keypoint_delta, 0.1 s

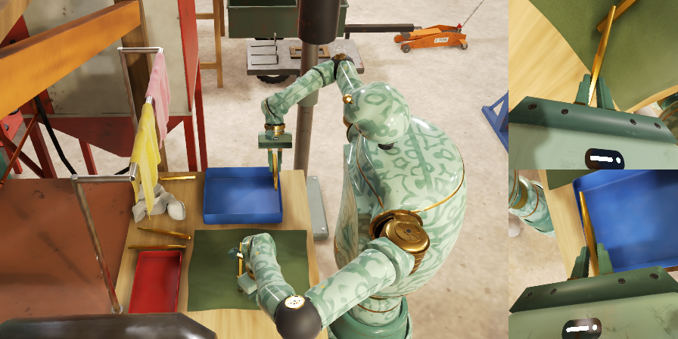R 70 1129 1276, 2 91 -42, -100 1 -1, 17. L 14 1186 799, 1 100 0, 77 -1 64, 13. Base. Camera 1235, 0 66 75, 100 0 0

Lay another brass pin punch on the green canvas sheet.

R493499499490500500507499500 L488501519496499494503499507 B500500500
